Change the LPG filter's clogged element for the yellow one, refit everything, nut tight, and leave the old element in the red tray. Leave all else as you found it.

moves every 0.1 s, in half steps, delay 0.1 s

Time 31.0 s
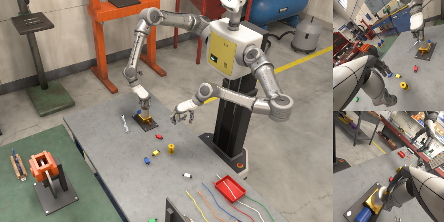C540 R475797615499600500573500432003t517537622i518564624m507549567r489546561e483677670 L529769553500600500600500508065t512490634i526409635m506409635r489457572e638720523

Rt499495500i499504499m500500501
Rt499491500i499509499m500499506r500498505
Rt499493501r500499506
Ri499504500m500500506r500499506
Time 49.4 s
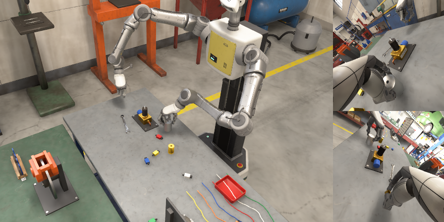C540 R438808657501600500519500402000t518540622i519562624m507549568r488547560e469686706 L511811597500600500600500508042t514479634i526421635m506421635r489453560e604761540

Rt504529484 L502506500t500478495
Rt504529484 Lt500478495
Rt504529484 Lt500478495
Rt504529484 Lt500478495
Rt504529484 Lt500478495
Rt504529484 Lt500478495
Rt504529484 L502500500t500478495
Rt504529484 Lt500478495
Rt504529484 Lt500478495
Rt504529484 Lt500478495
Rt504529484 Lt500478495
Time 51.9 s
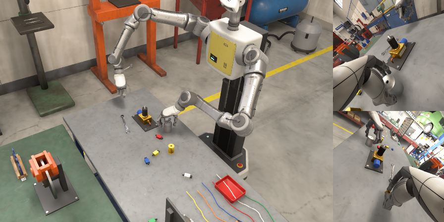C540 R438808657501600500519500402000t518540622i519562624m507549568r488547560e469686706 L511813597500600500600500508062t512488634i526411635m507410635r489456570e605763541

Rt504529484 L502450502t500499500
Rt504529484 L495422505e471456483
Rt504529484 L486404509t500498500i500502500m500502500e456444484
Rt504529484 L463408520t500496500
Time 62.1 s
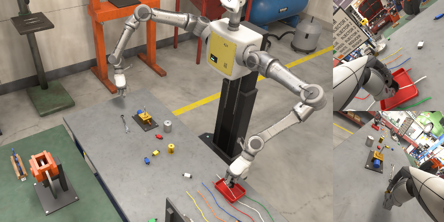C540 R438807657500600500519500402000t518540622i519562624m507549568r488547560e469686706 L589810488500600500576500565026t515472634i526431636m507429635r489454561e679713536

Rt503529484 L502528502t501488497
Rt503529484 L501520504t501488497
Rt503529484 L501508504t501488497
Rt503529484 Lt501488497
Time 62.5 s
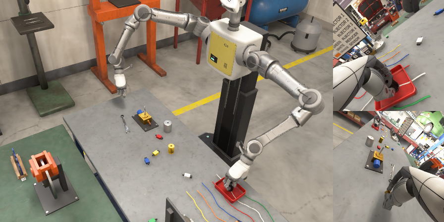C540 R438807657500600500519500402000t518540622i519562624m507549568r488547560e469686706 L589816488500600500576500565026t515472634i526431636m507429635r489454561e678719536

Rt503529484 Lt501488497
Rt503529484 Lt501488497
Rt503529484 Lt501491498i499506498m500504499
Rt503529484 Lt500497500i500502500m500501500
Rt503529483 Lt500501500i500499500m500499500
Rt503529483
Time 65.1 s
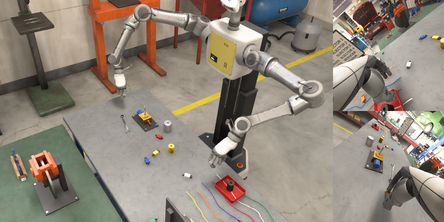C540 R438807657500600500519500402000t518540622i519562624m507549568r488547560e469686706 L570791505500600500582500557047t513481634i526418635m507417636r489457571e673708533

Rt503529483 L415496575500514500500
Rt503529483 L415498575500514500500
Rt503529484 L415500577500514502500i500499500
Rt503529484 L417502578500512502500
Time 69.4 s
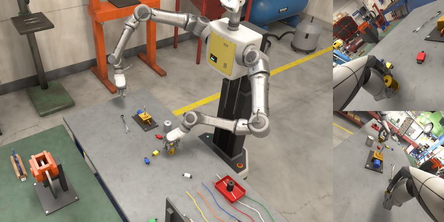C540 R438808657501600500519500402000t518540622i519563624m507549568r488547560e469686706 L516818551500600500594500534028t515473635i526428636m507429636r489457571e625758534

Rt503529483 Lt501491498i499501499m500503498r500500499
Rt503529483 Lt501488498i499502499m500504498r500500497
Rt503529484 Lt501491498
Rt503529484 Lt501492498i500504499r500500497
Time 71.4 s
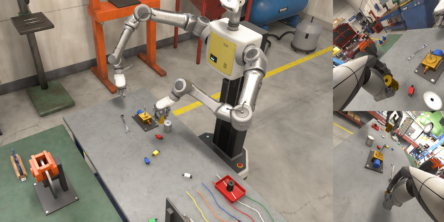C540 R438808657500600500519500402000t518540622i519563624m507549568r488547560e469686706 L499782577501600500597500526026t515471634i525428636m507429635r488453560e600744533

Rt503529483 L444498592500512502500t500489497
Rt503529484 L444498594500514502500t500489497
Rt503529484 L444498594500514502500t500489497
Rt503529484 L446498593500512500500t500489497e422500556
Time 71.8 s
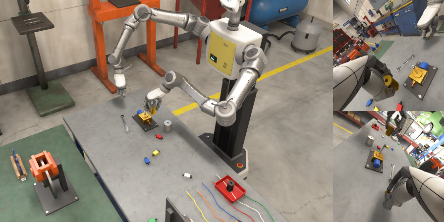C540 R438808657500600500519500402000t518540622i519563624m507549568r488547560e469685706 L487782597500600500599500517026t515471634i525428636m507429635r488453560e582746543

Rt503529484 L447498591502512500500t500489497e426496557
Rt503529484 L456502578502510502500t500489498e441500552
Rt503529484 L472516553502508502500t500489498
Rt503529484 L486518528t500489498
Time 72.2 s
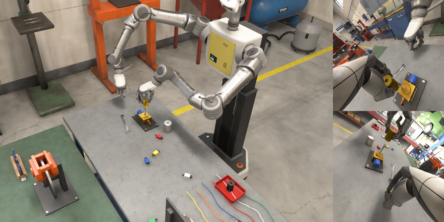C540 R438808657501600500519500402000t518540622i519563624m507549568r488547560e469685706 L476783614500600499600500509026t515471634i525428636m507429635r488453560e567745554

Rt503529484 Lt500489497
Rt503529484 Lt500489497
Rt503529484 Lt500489497
Rt503529484 Lt500489497
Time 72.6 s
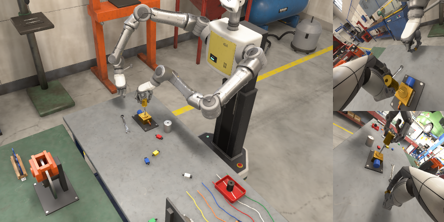C540 R438808657501600500519500402000t518540622i519563624m507549568r488547560e469685706 L475785616500600500600500508026t515471634i525428636m507429635r488453560e565747557

Rt503529484 Lt500489497
Rt503529484 Lt500489497
Rt503529484 L504498499t500489498
Rt503529484 Lt500489498
Rt503529484 Lt500489498
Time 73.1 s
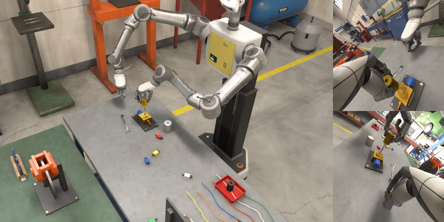C540 R438808657501600500519500402000t518540622i519563624m507549568r488547560e469685706 L475785616500600500600500508026t515471634i525428636m507429635r488453560e565747557

Rt503529484 Lt500489497
Rt503529484 Lt500489497
Rt503529484 Lt500489497
Rt503529484 L506500499t500489497
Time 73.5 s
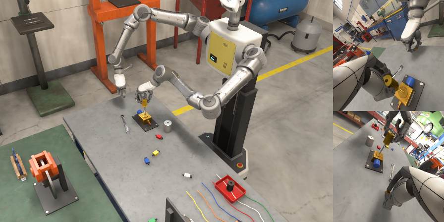C540 R438808657501600500519500402000t518540622i519563624m507549568r488547560e469685706 L475785616500600500600500508026t515471634i525428636m507429635r488453560e565747557

Rt503529484 L510502500t500489497
Rt503529484 L510506500t500489497
Rt503529484 L508508500t500489498m500505499
Rt503529484 L506510499t500489498
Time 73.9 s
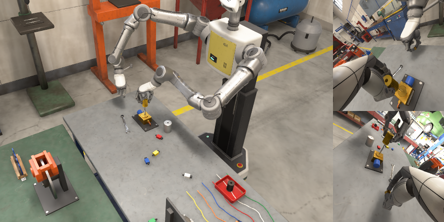C540 R438808657501600500519500402000t518540622i519563624m507549568r488547560e469685706 L476786616500600500600500508026t515471634i525428636m507429635r488453560e566748557

Rt503529484 L504510499t500489498
Rt503529484 L504508501t500489497
Rt503529484 Lt500489497i500505498
Rt503529484 L502506498t500489497
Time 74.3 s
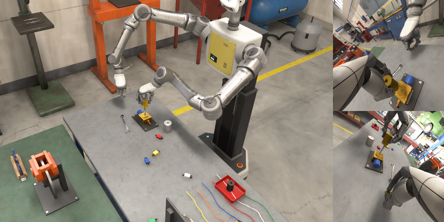C540 R438807657500600500519500402000t518540622i519563624m507549568r488547560e469685706 L476787616499600500600501508026t515471634i525428635m507429636r488453560e566749557

Rt503529484 Lt499489498
Rt503529484 Lt500489498
Rt503529484 L502498500t500489498
Rt503529484 L502494500t500488497
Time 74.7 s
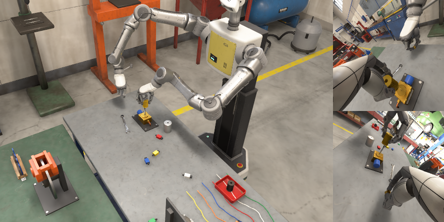C540 R438808657501600500519500402000t518540622i519563624m507549568r488547560e469686706 L476788616500600500600500508026t515472634i526429635m507430635r488453560e566749557

Rt502529484 L500492498t500488497
Rt502529484 L498494498t500488497
Rt502529484 L500500498t500489498
Rt502529484 L502504500t500489498
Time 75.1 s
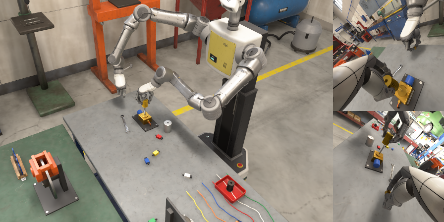C540 R438808657501600500519500402000t518540622i519563624m507549568r488547560e469685706 L476787616500600500600500508026t515471634i526428635m507429636r488453560e566748557

Rt502529484 L502508500t500489498i499505499
Rt502529484 L502508498t500489497
Rt502529484 L504506499t500489497
Rt502529484 Lt500489497m500505498
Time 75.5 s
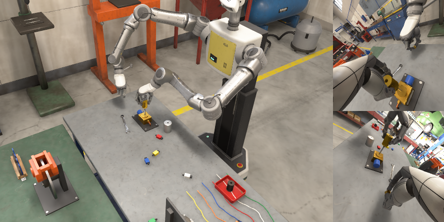C540 R438808657501600500519500402000t518540622i519563624m507549568r488547560e469685706 L475789616500600500600500508026t515471634i526428635m507429636r488453560e566749557

Rt502529484 Lt500489498
Rt502529484 Lt500489498
Rt502529484 L502500500t500489498
Rt502529484 L502514500t500489497
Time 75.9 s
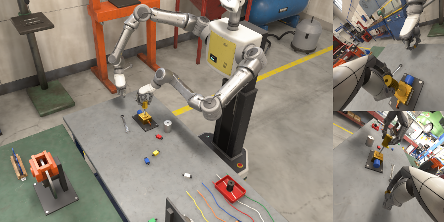C540 R438808657501600500519500402000t518540622i519563624m507549568r488547560e469685706 L475789616500600500600500508026t515471634i526428635m507429636r488453560e566750557

Rt502529484 L502532500t500489497
Rt502529484 L504544499t500489497
Rt502529484 L504548499t500489498
Rt502529484 L504544501t500489498e505518507
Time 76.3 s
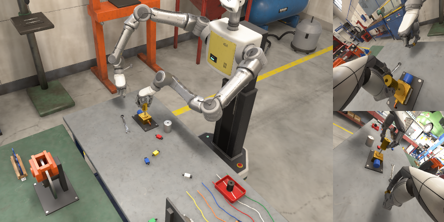C540 R438808657501600500519500402000t518540622i519563624m507549568r488547560e469685706 L475795616500600500600500508026t515471634i526428635m507429636r488453560e567753558

Rt502529484 L502536500t500490498
Rt502529484 L502526500t500490498
Rt502529484 L504518501t500489497
Rt502529484 Lt500489497
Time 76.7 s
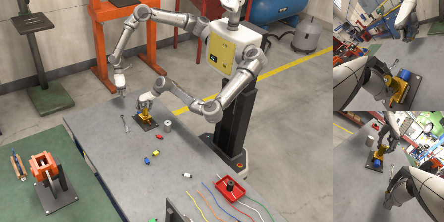C540 R438808657501600500519500402000t518540622i519563624m507549568r488547560e469685706 L475803616500600500600500508026t515471634i526428635m507429636r488453560e569757559

Rt502529484 Lt500489497
Rt502529484 Lt500490498m499506498
Rt502529484 Lt500490498
Rt502529484 Lt500492498i499504499m500505498
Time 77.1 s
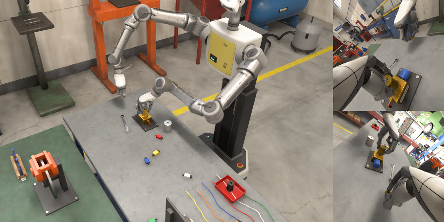C540 R438808657501600500519500402000t518540622i519563624m507549568r488547560e469685706 L475804616500600500600500508026t515471634i526428635m507429636r488453560e569757560

Rt502529484 Lt500497500i500501500m501502500
Rt502529484 Lt500501500i500499500m501500500
Rt502529484 Lm500499500
Rt502529484 Li500499500m500499500
Rt502529484 Lt500501500i500499500m500499500
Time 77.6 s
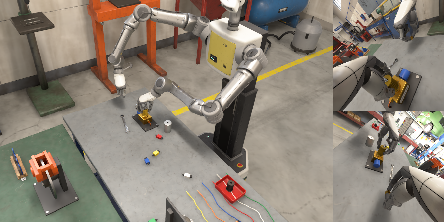C540 R438808657501600500519500402000t518540622i519563624m507549568r488547560e469685706 L475804616500600500600500508029t515472634i526426635m507428636r488453560e569757560

Rt502529484 Lt500503500i500497500m500497500
Rt502529484 Lt499507499i500493500m500491499r500501503
Rt502529484 Lt499508500i500492500m500490499r501503506
Rt502529484 L502498498m500494499r501503507
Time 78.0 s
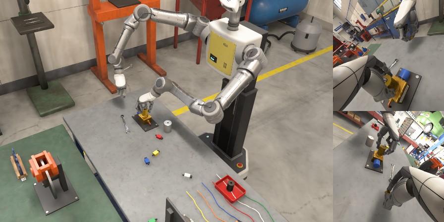C540 R438808657501600500519500402000t518540622i519563624m507549568r488547560e469685706 L475804616500600500600500508035t514475634i526423635m507424636r489453561e569757560

Rt502529484 Li499498500m500498500r500502507
Rt502529484
Rt502529484 L504494499r500500503
Rt502529484 L504476499
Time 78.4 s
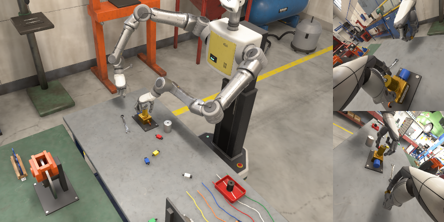C540 R438808657501600500519500402000t518540622i519563624m507549568r488547560e469685706 L475804616500600500600500508047t513481634i526418635m507417635r489457569e569757560

Rt502529484 L504452499i500499500r500500501
Rt502529484 L509428496r500500501
Rt502529484 L519420490t500501500i500498500m500499500
Rt502529484 L537442482t500503500i500497500m500497500
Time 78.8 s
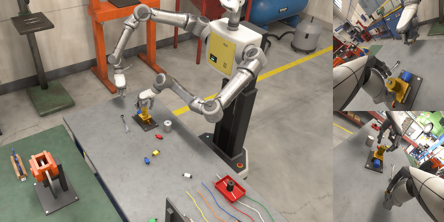C540 R438808657501600500519500402000t518540622i519563624m507549568r488547560e469685706 L476796616500600500600500508048t513481634i525417635m507417635r489457571e568754558

Rt502529484 L553476473t500502500i500499500m500498500e531486464
Rt502529484 L561498467t499504500i500496500m500496500
Rt502529484 L565506465t500501500i500499500m500499500
Rt502529484 L572516461t499504500i500496500m500496500
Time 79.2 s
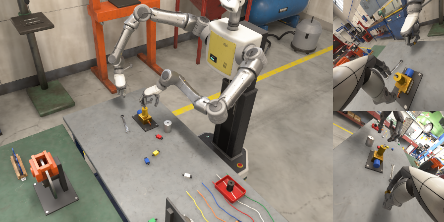C540 R438808657501600500519500402000t518540622i519563624m507549568r488547560e469685706 L485788611499600500600501508052t513483634i525415635m507415635r489457571e574750550

Rt502529484 L579526456t500501500i500499500m500499500
Rt502529484 L584538455t499504500i500496500m500496500
Rt502529484 L581546457t499504500i500496500m500496500e583516467
Rt502529484 L565544465
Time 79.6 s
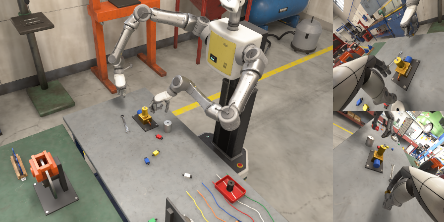C540 R438808657501600500519500402000t518540622i519563624m507549568r488547560e469686706 L501794602499600500600501508058t513486634i525412635m507412635r489457571e590754542

Rt502529484 L547534474
Rt502529484 L525520487
Rt502529484
Rt502529484
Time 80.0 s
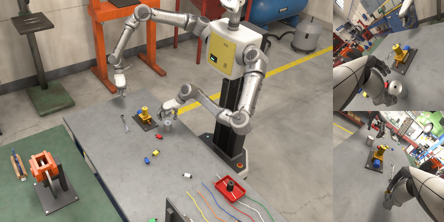C540 R438807657500600500519500402000t518540622i519563624m507549568r488547560e469686706 L511801596500600500600500508065t512490634i526408635m507408635r489457571e603757538

Rt502529484 L502498500498500500500
Rt502529484
Rt502529484
Rt502529484 L502500500
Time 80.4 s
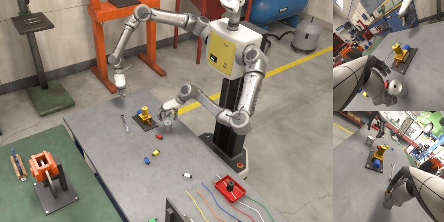C540 R438808657501600500519500402000t518540622i519563624m507549568r488547560e469686706 L511801596500600500600500508065t512490634i526408635m507408635r489457571e602757538

Rt502529484 L502512500
Rt502529484 L502526500
Rt502529484 L504536501
Rt502529484 L504538501
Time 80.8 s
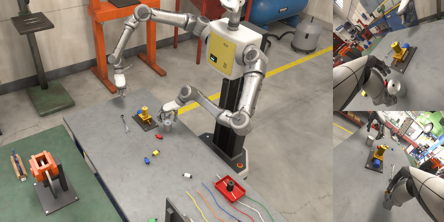C540 R438808657501600500519500402000t518540622i519563624m507549568r488547560e469686706 L511805596500600500600500508065t512490634i526408635m507408635r489457571e603758539

Rt502529484 L504538501
Rt502529484 L502532500
Rt502529484 L502520500
Rt502529484
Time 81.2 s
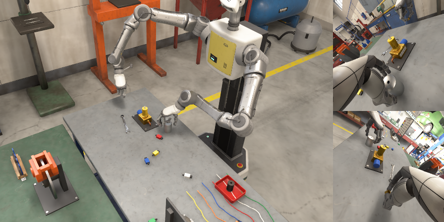C540 R438808657501600500519500402000t518540622i519563624m507549568r488547560e469686706 L511813596500600500600500508065t512490634i526408635m507408635r489457571e605763541

Rt502529484
Rt502529484 Lt500499500i500502500m500502500
Rt502529484 Lt501496500i500505500m500505500
Rt502529484 Li500505500
Rt502529484 Lt501496500i500505500m500505500
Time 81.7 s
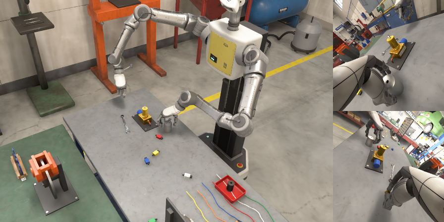C540 R438808657501600500519500402000t518540622i519563624m507549568r488547560e469686706 L511813597500600500600500508060t512488634i525411635m507411635r489457571e605764542

Rt502529484 Lt501496500i500505500m500505500
Rt502529484 Li500505500m500505500
Rt502529484 Lt501496500i500505500m500505500
Rt502529484 Lt501496500i500505500m500505500
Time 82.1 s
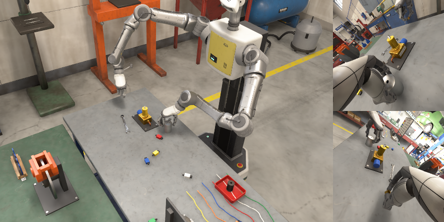C540 R438808657501600500519500402000t518540622i519563624m507549568r488547560e469686706 L511813597500600500600500508050t513483634i525417635m507417635r489457571e605764542

Rt502529484 Lt501496500i500505500m500505500
Rt502529484 Lt500500499i500501500m500502500
Rt502529484 Lt501492499i500502500m500503499r500500499
Rt502529484 Lt501483497i499506499m499506498r500500497
Rt502529484 Lt502477496i499509498m499509497
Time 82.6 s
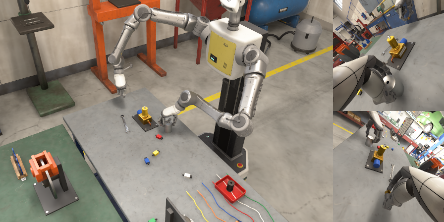C540 R438808657501600500519500402000t518540622i519563624m507549568r488547560e469686706 L511813596500600500600500508045t513482634i526420635m507421636r489457571e605764541

Rt502529484 Lt501479496i499510498m500510497r500500497
Rt502529484 Lt501478496i499512498m500512497r500500497
Rt502529484 Lt501478496r500500497
Rt502529484 Lt501478495r500500497
